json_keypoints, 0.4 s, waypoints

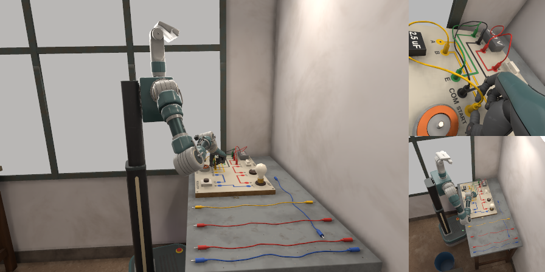R 346 -11 848, -6 12 -99, 89 45 0, 7, tips 17 30 106, 20 62 108, 7 44 68, -9 41 60, -21 40 55. Base. Camera -75 -1246 1323, 27 94 -22, 96 -28 -2
{"arm": {"points": [353.5, -25.9, 966.7, 334.0, -17.7, 847.8, 358.5, -5.3, 847.8], "thumb": [17.5, 30.2, 106.2], "index": [20.2, 61.5, 108.5], "middle": [6.6, 43.9, 68.4], "ring": [-9.2, 41.1, 60.4], "little": [-21.2, 39.9, 54.7]}, "base": [0.0, 0.0, 0.000]}

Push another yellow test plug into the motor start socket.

{"arm": {"points": [353.8, -24.9, 969.4, 333.3, -17.2, 850.6, 359.1, -4.0, 850.5], "thumb": [17.5, 30.6, 106.2], "index": [17.8, 63.1, 107.5], "middle": [6.6, 43.8, 73.4], "ring": [-9.9, 40.1, 65.3], "little": [-21.2, 38.9, 58.7]}, "base": [0.1, -0.1, 0.000]}
